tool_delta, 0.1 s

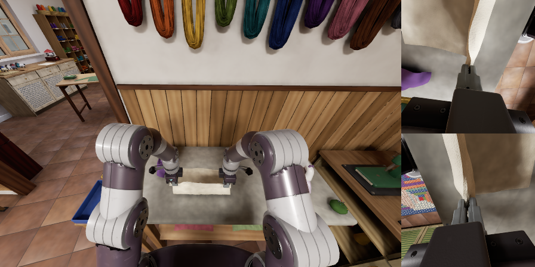R 136 639 374, 0 100 -1, 0 1 100, 8. L -129 639 379, -1 100 1, -1 1 -100, 2. Base. Camera 1626, 0 63 78, 100 -1 0

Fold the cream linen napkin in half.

R500499500500500500499 L501500501500500500498 B500500500
